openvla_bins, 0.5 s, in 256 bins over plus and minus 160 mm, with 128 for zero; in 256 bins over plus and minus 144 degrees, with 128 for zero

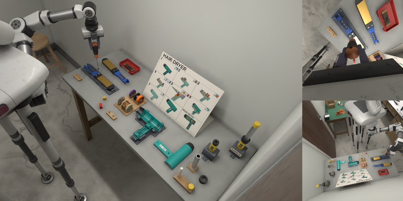R -327 -314 1282, -7 66 75, 94 -22 28, 31. Base. Camera 1021, 7 -66 -75

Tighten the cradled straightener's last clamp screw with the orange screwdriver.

128 129 129 128 128 128 50 128 128 128
